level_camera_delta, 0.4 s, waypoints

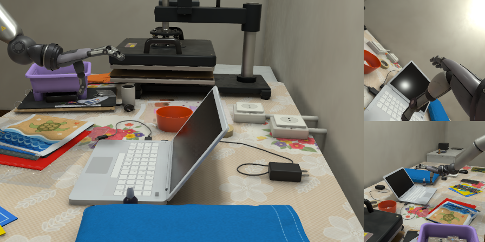R -189 240 929, 66 75 -1, 75 -66 -1, 81, tips 13 -31 88, 18 110 90, 3 111 91, -10 111 88. Camera 430, 1 35 94, 100 -2 0

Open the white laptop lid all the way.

done
